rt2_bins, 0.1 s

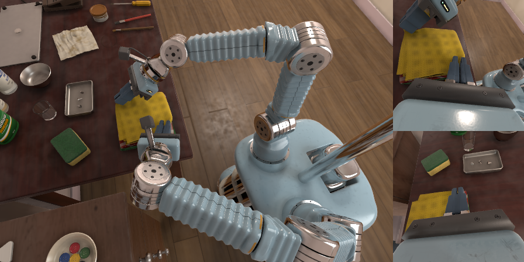R 558 -356 831, 80 -2 -60, -3 -100 0, 2. L 461 -227 829, -30 -79 -54, -94 35 0, 7. Camera 483 69 1384, -16 -41 -90, -94 33 2

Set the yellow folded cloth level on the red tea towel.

0 128 128 128 128 128 128 255 128 128 128 128 128 128 239
